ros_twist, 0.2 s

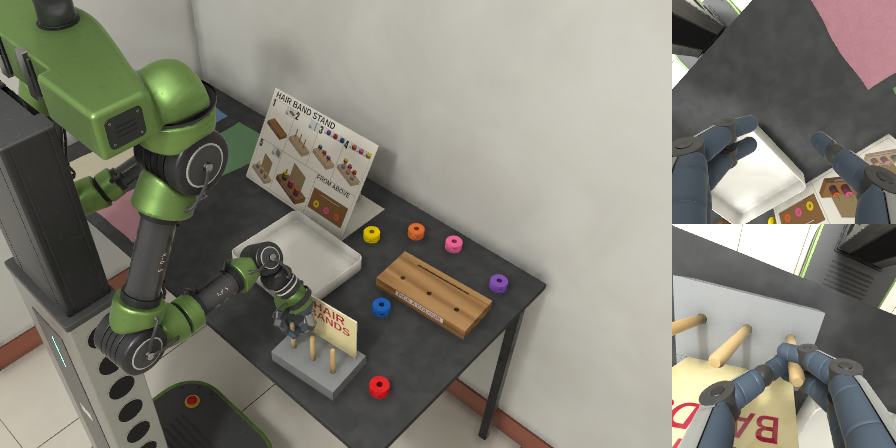R 262 -272 882, 1 0 -100, -43 90 0, 0, tips 0 -4 143, 12 3 145, -12 3 145. L 360 201 994, 0 0 -100, 71 71 0, 50, tips 0 34 145, 12 -33 146, -12 -33 146. Base. Camera -409 -1071 2214, 52 51 -69, 70 -71 0

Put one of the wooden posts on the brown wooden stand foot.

right_twist: {linear: {x: 0.001, y: 0.000, z: 0.036}, angular: {x: 0.00, y: 0.00, z: 0.00}}
right_gripper: {position: 0.000}
right_thumb: {thumb_x: 0.000, thumb_y: 0.000, thumb_z: 0.000}
right_index: {index_x: 0.000, index_y: 0.000, index_z: 0.000}
right_middle: {middle_x: 0.000, middle_y: 0.000, middle_z: 0.000}
left_twist: {linear: {x: 0.000, y: 0.000, z: 0.000}, angular: {x: 0.00, y: 0.00, z: 0.00}}
left_gripper: {position: 0.050}
left_thumb: {thumb_x: 0.000, thumb_y: 0.000, thumb_z: 0.000}
left_index: {index_x: 0.000, index_y: 0.000, index_z: 0.000}
left_middle: {middle_x: 0.000, middle_y: 0.000, middle_z: 0.000}
cmd_vel: {linear: {x: 0.000, y: 0.000}, angular: {z: 0.00}}
